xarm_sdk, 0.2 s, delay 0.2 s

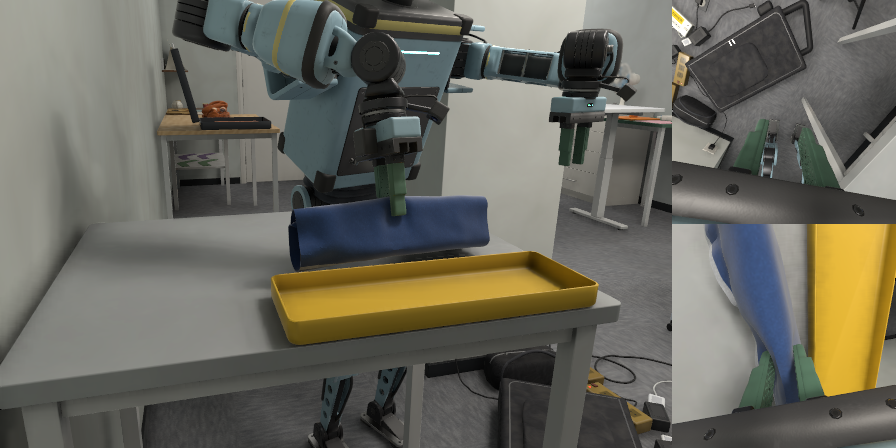R 541 -394 91, 25 -5 -97, 95 -16 26, 22. L 514 105 116, 1 0 -100, -6 -100 0, 34. Base. Camera 1080 -877 275, -78 56 -28, 58 82 1
right.set_servo_cartesian([540.9, -394.3, 90.9, 164.9, 0.5, 80.1])
right.set_gripper_position(166)
left.set_servo_cartesian([514.5, 105.1, 116.0, 180.0, -0.5, -3.3])
left.set_gripper_position(263)
base.move(0.0, 0.0, 0.0)

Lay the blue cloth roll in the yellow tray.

right.set_servo_cartesian([546.3, -391.7, 104.7, 165.5, 0.7, 71.7])
right.set_gripper_position(95)
left.set_servo_cartesian([514.1, 105.3, 115.8, 180.0, -0.5, -3.3])
